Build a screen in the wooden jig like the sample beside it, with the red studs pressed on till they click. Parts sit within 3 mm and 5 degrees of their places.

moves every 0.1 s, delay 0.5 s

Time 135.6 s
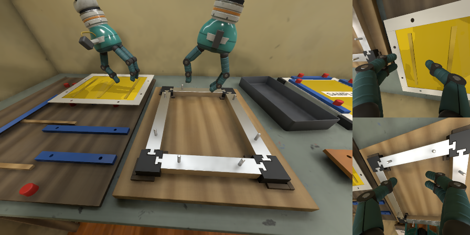C541 R525539334481598505595519476059t500461646i512538647m488538647e581462275 L460541350524597494406525524060t500539645i512462646m488462646e407478290 E512541

R501499499 B515525526
B511519520
B507512513
B503505505
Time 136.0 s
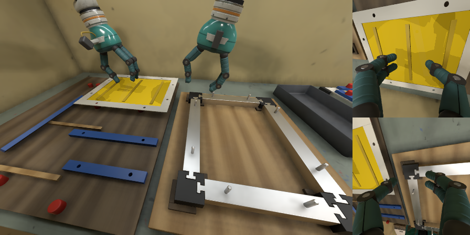C541 R525540334481598505595519476059t500461646i512538647m488538647e581462274 L460542350524597494406525524060t500539645i512462646m488462646e407478290 E512541

hold
hold
hold
hold
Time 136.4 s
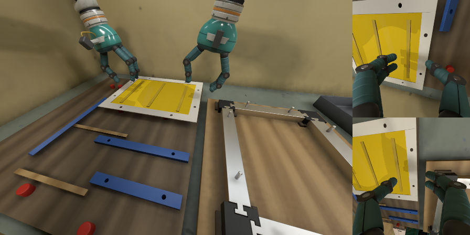C541 R525539334482598505595519476059t500461646i512538647m488538647e581462274 L460542350525597494406525524060t500539645i512462646m488462646e408478290 E512541

hold
hold
L500500500
hold
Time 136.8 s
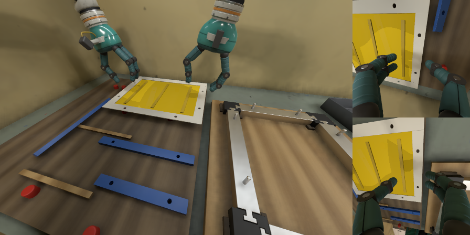C541 R525539334481598505595519476059t500461646i512538647m488538647e581462274 L460542350524597494406525524060t500539645i512462646m488462646e407478290 E512541

hold
R499503500 L501502500
R499507500 L502504500
R499512500 L503507499
R500514500 L503509499
R500516500 L502511500
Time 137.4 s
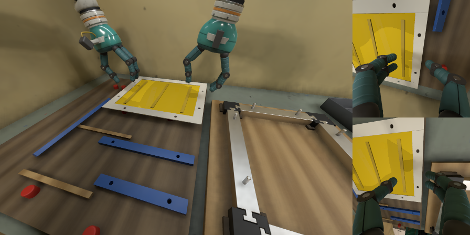C541 R525539334481598505595519476059t500461646i512538647m488538647e581462274 L460542350524597494406525524060t500539645i512462646m488462646e407478290 E512541

R500517501 L500512500
R499517500 L500514500
R499515500 L500513500
R499510500 L501510500
